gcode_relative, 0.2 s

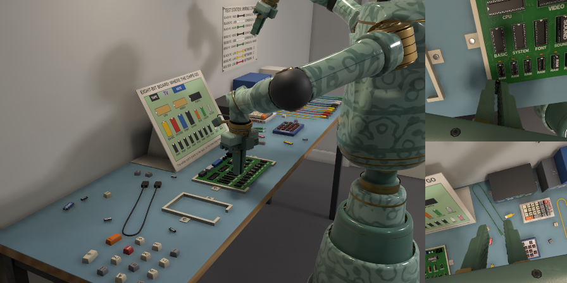R 487 -370 416, 40 -13 -91, -27 -96 1, 22. L 434 221 68, 1 0 -100, -61 -80 -1, 6. Base. Camera 233 1349 574, 23 -91 -34, -97 -24 0

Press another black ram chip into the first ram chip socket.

T1 G91 G1 X0.0 Y0.0 Z0.0 A0.0 B0.0 C0.0 S21.4
T2 G91 G1 X1.7 Y-7.4 Z-11.6 A-0.3 B0.0 C12.8 S0.2
